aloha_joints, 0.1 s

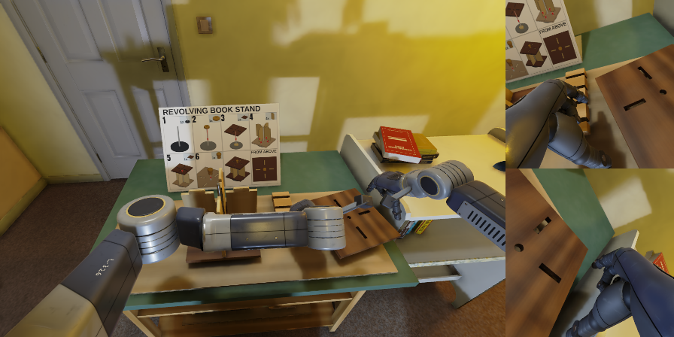R joints 75 78 -90 87 64 -52 -4, 548 -431 88, 7 -27 -96, 97 26 0, 71, tips 15 -11 123, 16 104 124, 6 46 86, -10 41 66, -21 39 59. L joints -15 74 -86 77 33 -86 114, 472 -195 87, 8 -31 -95, -97 -26 0, 61, tips 15 5 125, 15 -98 126, 6 -44 74, -10 -40 66, -21 -39 60. Torso joints 534. Base. Camera 119 -8 605, 76 -5 -64, -7 -100 0
[-0.259, 1.298, -1.497, 1.343, 0.578, -1.493, 1.986, 0.63, 0.015, 0.005, 0.125, 0.015, -0.098, 0.126, 0.006, -0.044, 0.074, -0.010, -0.040, 0.066, -0.021, -0.039, 0.060, 1.314, 1.362, -1.570, 1.521, 1.119, -0.902, -0.062, 0.74, 0.015, -0.011, 0.123, 0.016, 0.104, 0.124, 0.006, 0.046, 0.086, -0.010, 0.041, 0.066, -0.021, 0.039, 0.059, 0.534, 0.000, 0.000, 0.000]

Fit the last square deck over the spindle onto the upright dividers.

[-0.259, 1.298, -1.497, 1.343, 0.578, -1.493, 1.986, 0.63, 0.015, 0.004, 0.125, 0.015, -0.098, 0.126, 0.006, -0.044, 0.075, -0.010, -0.040, 0.066, -0.022, -0.039, 0.060, 1.314, 1.362, -1.570, 1.521, 1.119, -0.902, -0.062, 0.75, 0.015, -0.012, 0.123, 0.016, 0.105, 0.124, 0.006, 0.043, 0.075, -0.010, 0.041, 0.066, -0.021, 0.039, 0.059, 0.534, 0.000, 0.000, 0.000]
